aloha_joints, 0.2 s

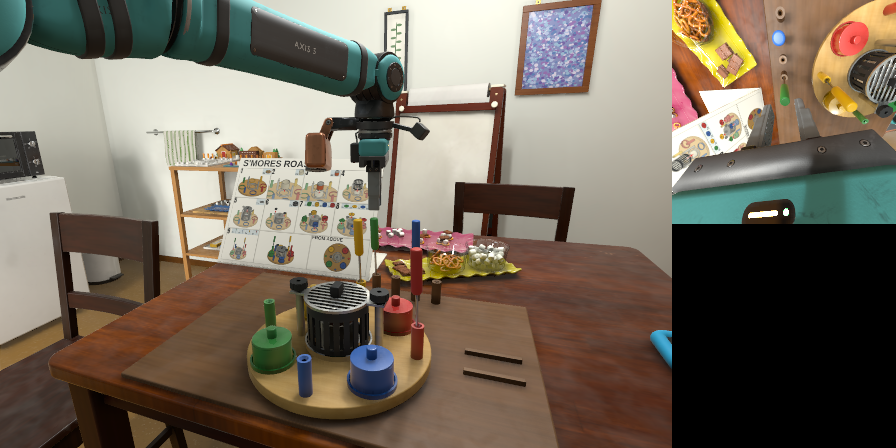R joints 19 9 89 0 82 -123, 710 -224 206, 0 0 -100, -97 -24 0, 30. Camera 36 -459 359, 87 41 -27, 42 -91 -3
[0.333, 0.149, 1.555, 0.001, 1.431, -2.150, 0.27]

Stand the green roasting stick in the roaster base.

[0.333, 0.149, 1.574, 0.002, 1.412, -2.150, 0.27]
